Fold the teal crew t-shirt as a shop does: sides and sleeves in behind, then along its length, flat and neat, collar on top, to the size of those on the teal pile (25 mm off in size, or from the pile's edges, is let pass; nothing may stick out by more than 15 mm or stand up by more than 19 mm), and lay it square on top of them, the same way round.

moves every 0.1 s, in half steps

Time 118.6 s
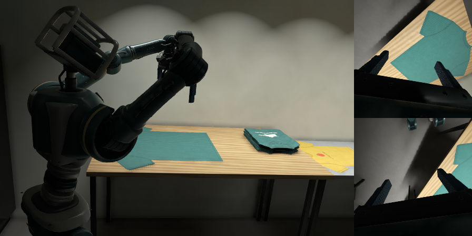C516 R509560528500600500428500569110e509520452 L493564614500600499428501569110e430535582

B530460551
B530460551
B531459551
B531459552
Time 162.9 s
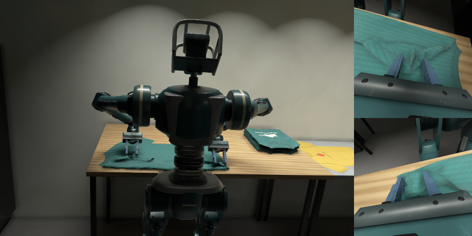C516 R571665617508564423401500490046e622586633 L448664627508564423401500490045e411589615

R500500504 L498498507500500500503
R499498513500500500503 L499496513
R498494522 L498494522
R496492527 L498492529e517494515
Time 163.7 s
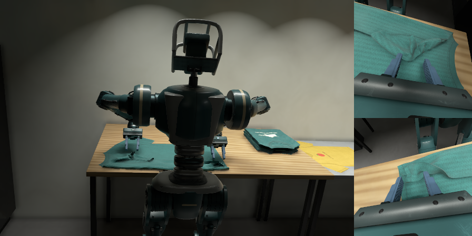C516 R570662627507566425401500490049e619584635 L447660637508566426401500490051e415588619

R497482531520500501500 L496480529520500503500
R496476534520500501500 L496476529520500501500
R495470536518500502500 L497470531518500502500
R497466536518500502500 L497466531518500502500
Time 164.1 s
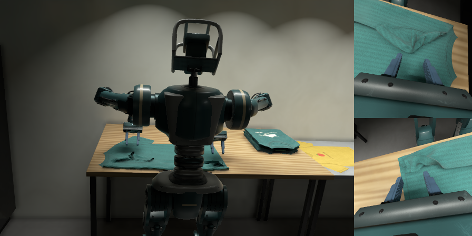C516 R569657634507576435401500490049e621579634 L446655644507576435401500490051e413583618

R497462536520500503500 L497462531518500502500
R497464536518500502500 L496464529518500502500
R498476522511500500500 L498476518511500502500
hold
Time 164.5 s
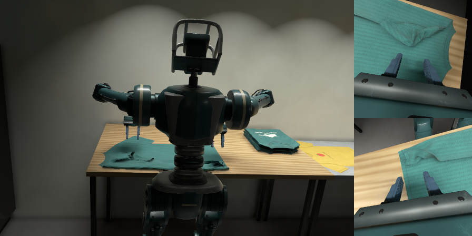C516 R568651640506583444401500490049e622574633 L446649648506583444401500490051e411578617

hold
hold
R499502496502506499500e500494500 L502500495504500500500
R498502494504512499500 L502500489509500501497
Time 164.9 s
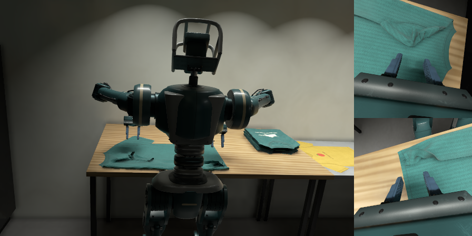C516 R568651640505583444400501493049e623574633 L446649648505584445401500490050e411577617

R498504490505516496500 L501500487509500501500
R500506489506518493500 L501500485509500501500
R498504490509522495500 L503498486511500502500
R499502487509524495500 L502498484513500501500
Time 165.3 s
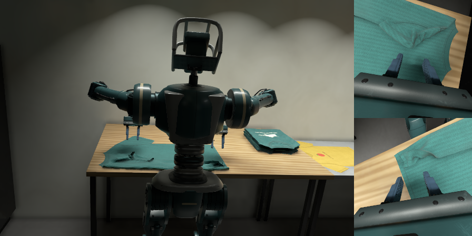C516 R568652637500586449400505507049e626573630 L446649645504588452401499490048e406575613

R499502487509524495500 L504500481515500501500
R499504487508526493500 L504500481515500501497
R499506486508526493500 L504500481515500501500
R499506486510528492500 L504500481516500502500
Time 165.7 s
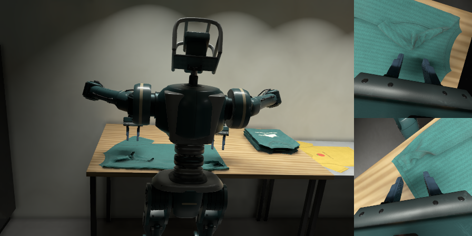C516 R568653634496589454404509526049e630572627 L447649641504593463401500490045e402574607

R499504486510530492500 L503500480518500502500
R499504486510530492500 L503500480518500502497
R499506486510530492500e515490483 L503500480518500502500
R501506485510530492500 L504500481518500502500e481498469
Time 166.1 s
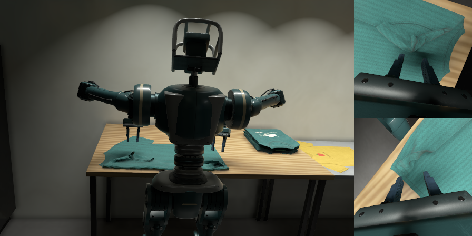C516 R567654631492592462413512548049e633571623 L448649636502597476401500490042e397573600

R501504485512532491500 L502500482518500502500e485492472
R501504485512532491500 L504500483518500502497
R501506485510532492500 L504502481517500500500
R501506485510532492500 L502502484515500501500
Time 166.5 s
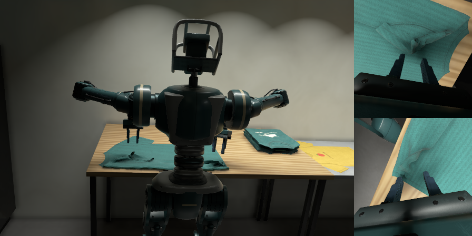C516 R568655628490595472427513568049e637570620 L448649633501599488401500490039e394573594

R501504485512532491500e513506484 L502504484516500502500
R501504485512530491497e515514483 L503504486516500502500
R501506485510530492500e515518483 L502506484515500501500
R503506486510530492500e510510487 L503508486515500501497
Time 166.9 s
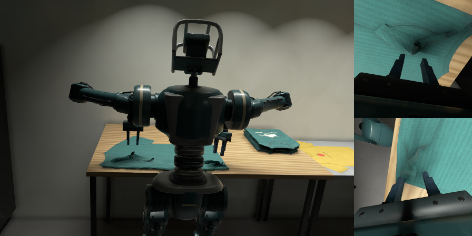C516 R568656625491598482445511583046e639573616 L449650629500600500401500490039e391574588

R501504487510530492500 L503508486515500501500
R501504487510530492500 L504506488513500501500
R503506486510528492500 L502510489513500501500
R502504489510526492500 L503508490513500501500
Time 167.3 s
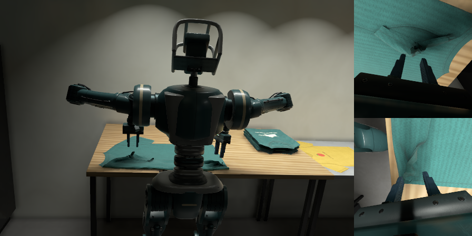C516 R568657622494599491465507593046e640574615 L450652627499599511401500490036e390575584

R502502489508524493500 L503508490513500501500
R502502489508524493500 L503508490511500502497
R502504489509522495500 L501508491511500502500
R502504489507520495500 L500508494509500501500
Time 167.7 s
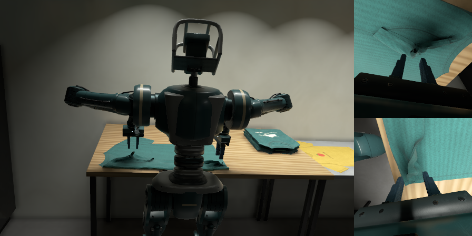C516 R569657620498600497481502598046e640575616 L450654625498598519401500489033e389576581

R502502493505516496500 L502506493509500501500
R501502497503510497500 L502506495507500502500
L501502497504502500500
hold
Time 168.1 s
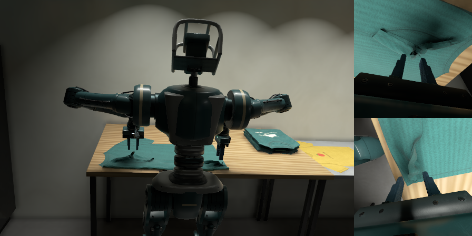C516 R569658619499600499487501599046e639576616 L450654624497597524400500490033e388577580

L500500500
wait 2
R500506500 L500504500503500501500
R502512499 L500510500506500500500
R504518499 L500514500509500501500
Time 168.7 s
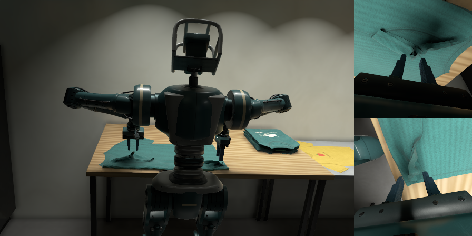C516 R569659619499600499487501599046e639576616 L450655625497597526400500490033e388578579

R504520500500502500497 L500514500511500500500
R504522500 L500516500511500502500
R504522500500500500500 L500516500511500502500
R504522500 L501516502511500500500
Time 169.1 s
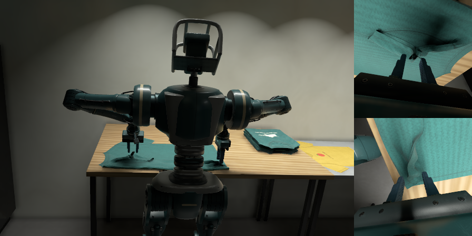C516 R570663619499600499488501599043e639578616 L450659625496594533401500490033e388580579

R505522502e502518495 L501516502511500500500
R504520500e503522492 L498516501509500501500
R503514501e503520492 L500512500509500501500
R502508499
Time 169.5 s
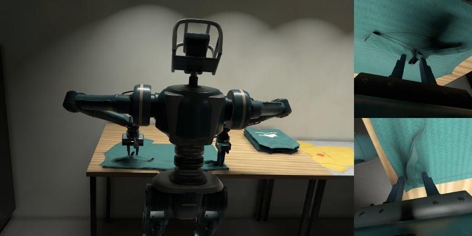C516 R571667619499600499488501599043e640582615 L450662625496592540401500490033e388582579

hold
R500500500
hold
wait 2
R500500500500500500490 L500500500500500500494
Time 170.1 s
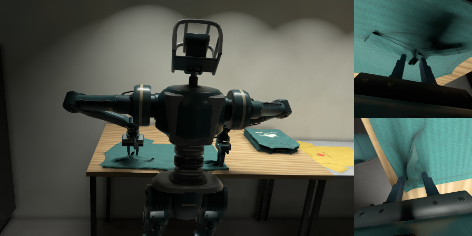C516 R571668619499600499488501599043e640583615 L450662625496591541401500490032e388582578

R500500500500500500490
R500500500500500500490
hold
R500500500500500500503
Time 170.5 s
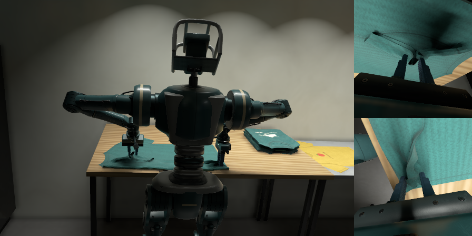C516 R571668619499600499488501599034e640583615 L450662625496591541401500490027e388582578

hold
R500500500500500500490 L500500500500500500495
R500500500500500500490
hold
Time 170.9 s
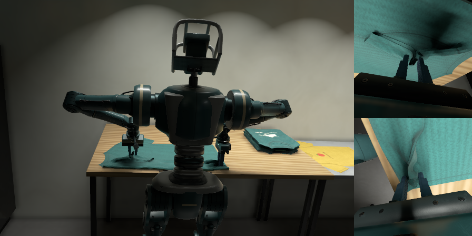C516 R571668619499600499488501599025e640583615 L450662625496591541401500490022e388582578

hold
R499498498500500500503
hold
R500500500
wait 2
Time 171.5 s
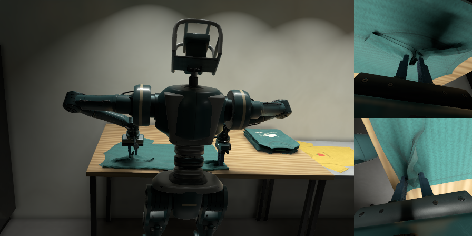C516 R571667619499600499488501599028e640583615 L450662625496591541401500490022e388582578

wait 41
R500500500500500500490 L500500500500500500493
R500500500500500500490
L501498502
R500500500500500500503
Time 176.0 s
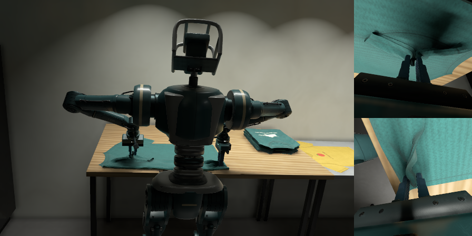C516 R571667619499600499488501599018e640583615 L450662625496591541401500490015e388582578

R500500500500500500495 L500500500500500500495
R500498500 L500500500
hold
hold
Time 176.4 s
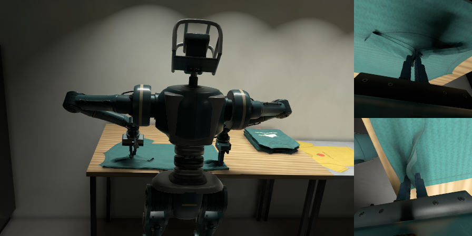C516 R571667619499600499488501599013e640582615 L450662625496591541401500490009e388582579

R500500500500500500495 L500500500500500500497
hold
L500500500500500500503
hold
R500500500500500500495 L500500500500500500495
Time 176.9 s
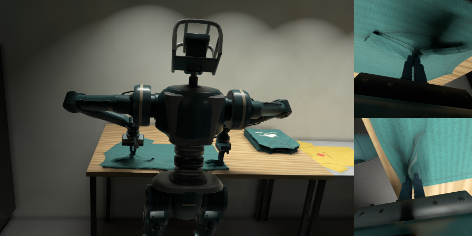C516 R571667619499600499488501599007e640582615 L450662625496591541401500490005e388582579

hold
hold
hold
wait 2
R501498497497500499500 L498494501493500498500
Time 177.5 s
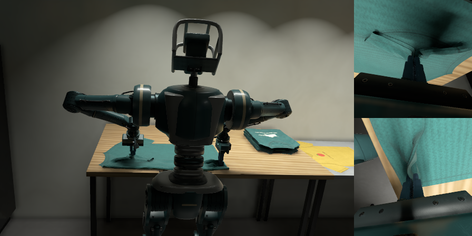C516 R571667619499600499488501599004e640582615 L450662625496592540401500490003e388582579

R501496497496500500500 L498488501485500499500
R502496499493500498500 L500482500480500499500
R502496499491500499500 L501480497478500498500
R502494499491500499500 L499478496475500497500
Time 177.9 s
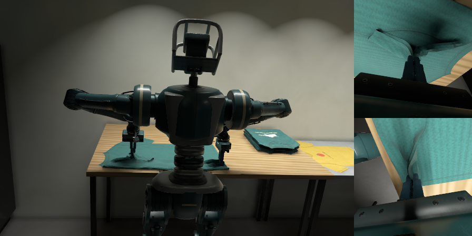C516 R571666619500600493488507599004e640582615 L450658625497597526401500490003e388579580

R501492497491500499500 L499476496475500497500
R503492497491500499500 L500474496473500498500
R504492499489500500500 L500470494470500499500
R504490499489500498500 L501466491467500498500
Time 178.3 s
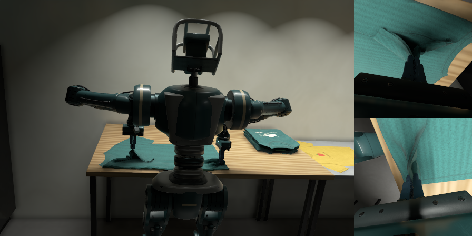C516 R572665618501599487488513598004e640581615 L450652623499600505401500490003e389576583

R503488497489500498500 L500464489466500496500
R502486495489498498500 L502460482466500496500
R503484492489498500500 L501454474464500497500
R505482490491500499500 L503452464463500497500
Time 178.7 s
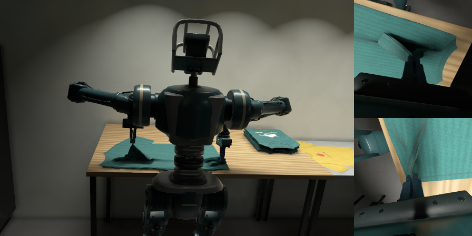C516 R572661617502598479487521597004e640579616 L450643619502598480400500490003e390573586

R506480489490500497500 L504450460463500497500
R506480487489500498500 L504452455463500497500
R505482485489500498500 L502452456464498495500
R505484485491500499500 L503458454466500496500
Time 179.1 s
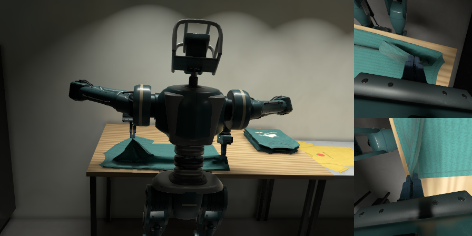C516 R573657614503596472488528595004e641578615 L451632610505589455401500489003e391571588

R505488485493500498500 L504464455469500497500e501490504
R505490485493500498500 L505470457476500499500
R505492485 L503472458480500499500
R504492483496500500500 L502476456484500498500
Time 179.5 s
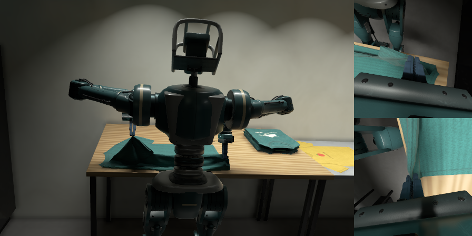C516 R574655611504595468488532594004e642577613 L452626601506581441401500490003e391570587

R505492481 L502478456484500498500
R504494483 L502480456485500499500
R504496483497500499500 L505482457487500499500
R504496483496500500500 L504486460489500498500
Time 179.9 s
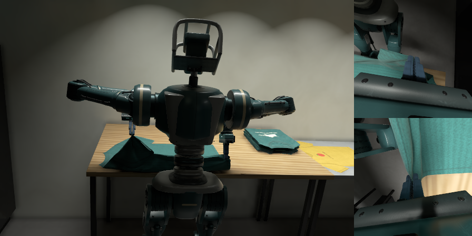C516 R575654607504594467488534593004e643577611 L453622591507574434401500490003e390570584

R504496483 L503488463489500498500
R502498484 L503490464489500500500
R503498486497500499500 L504492471492500501500
L502496482
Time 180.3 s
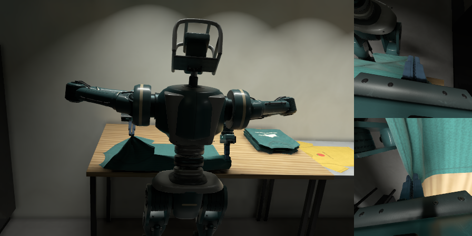C516 R576653604504594465488535593004e644578610 L453620585507570429401500490003e389571582

L500498494497500499500
hold
hold
hold
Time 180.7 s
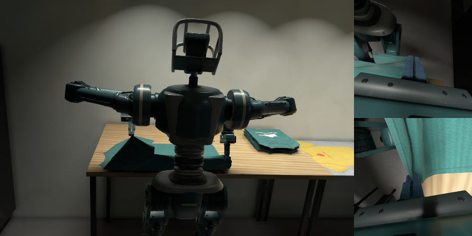C516 R576653604504594465488535593004e644578610 L453620584507569428401500490003e389571581

hold
hold
hold
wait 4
R500500504496500500500 L499502509498500501500
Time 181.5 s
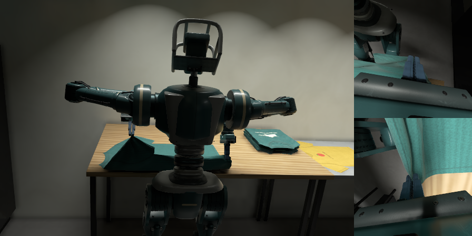C516 R576653604504593465488536593004e644578610 L453620584507569428401500490003e389571581

R498500511491500499500 L498502518e507492517
R498500518489500498500 L498504527496500500500
R499502520487500499500 L496504529495500498500
R499502520485500499500e483496524 L496508529493500498500
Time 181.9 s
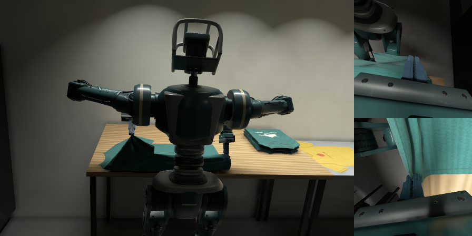C516 R576654608505590457489544589004e642578613 L452621590508567426401500490003e390570585

R497502520484500498500 L496510534494500500500
R498502522484500498500 L497514537494500500500
R498504522482500498500 L496518538496500500500
R498508522482500498500 L496526538
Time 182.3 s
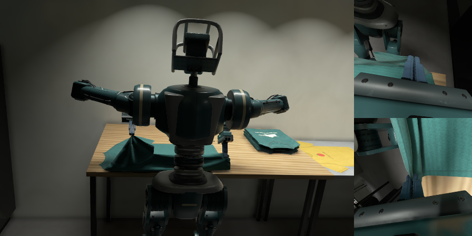C516 R575654613506584446490555583004e638578619 L452624598508563423401500490003e393571592

R498512522482498498500 L494534541498500501500e518502536
R497516520482498498500 L496542545
R498518522482500498500 L497546546500500500500
R499518520484500498500 L496548545499500498500
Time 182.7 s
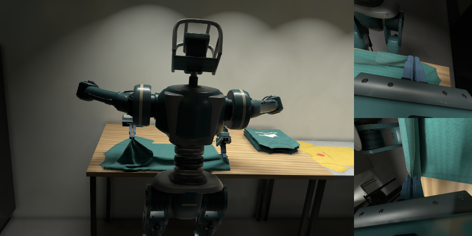C516 R575658617507576435490565575004e632580624 L451633607508562422401500490003e397573599

R498516518486500497500 L494548545
R498516518490500497500 L497546546
R497516520494500500500 L497544546
R498516518496500500500 L496544545
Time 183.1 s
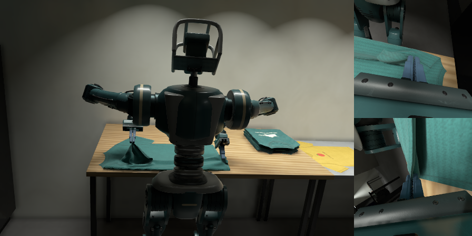C516 R574661621508571430490570570004e628583628 L450642617508562422401500490003e401578607

R498516518 L496544545
R498514518497500499500 L495544543
R498514518496500500500 L495542543e533516534
R499514513496500500500 L496542540
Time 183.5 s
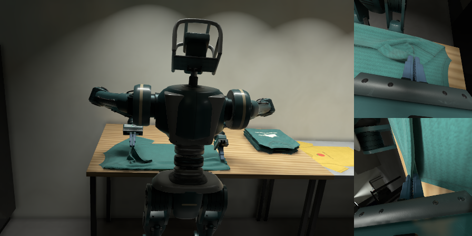C516 R574664625509569428491572569004e624586631 L449651626508561422401500490003e408582613

R499512513496500500500 L496540540
R499510513 L496538538
R498510511497500499500 L497536536
R499510509497500499500 L498534533
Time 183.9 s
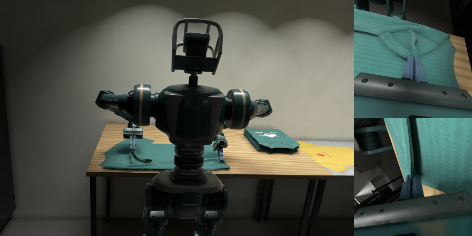C516 R574667627509567427492574567004e622587632 L448660634509562422401500489003e414587619

R499510509496500500500 L497532531
R499508509 L496530529
R500506506 L498528527
R500504504498500501500 L499524524
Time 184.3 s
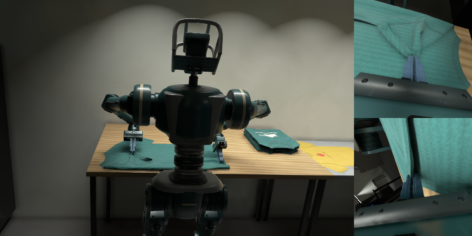C516 R574668629509566426492575566004e620589633 L447666640509562422401500489003e421592623

R499504503 L497520520
L498512511
R500502500 L500506504
hold
hold
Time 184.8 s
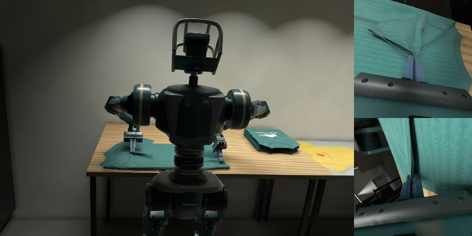C516 R574669629509566425491575565004e619590634 L447667642509561422401500490003e425595624

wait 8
R500498500499500498510 L500504500501500502510
R501496497 L499506503501500502521
R500496496
R501496497500500500506 L501502502502500499522
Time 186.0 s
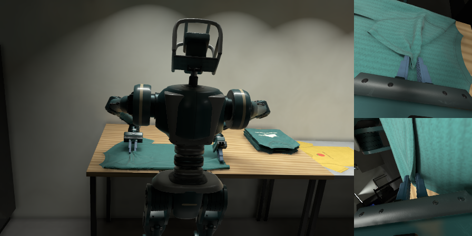C516 R574668629509565425492576565014e619589634 L447668643508562422401500489023e426595625

R499496498 L501500502
R500496500 L500500504
R498496507 L497498510
R499496513500500500503 L499498515
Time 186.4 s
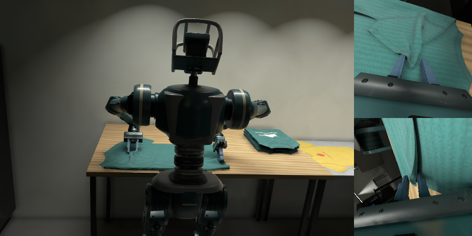C516 R574667629509566425492576565020e619589634 L447668644508562422401500489036e426595625

R496498523 L499496524
R496498529 L496494529
R495498532 L497492531
R496496534501500502503e480494514 L497492531
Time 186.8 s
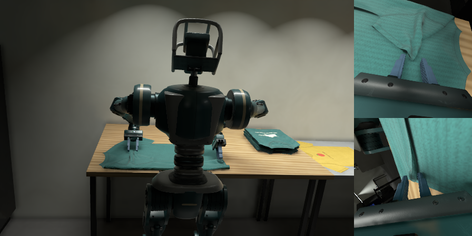C516 R573667635509565425492576565023e617589635 L446667649508562422401500489036e432597628

R496496534510500503500 L497492531509500501500
R496494534518500502500 L496490529520502503500
R497490531522500502500 L496486527525500503500
R495486532522500502504 L498484527525500503500
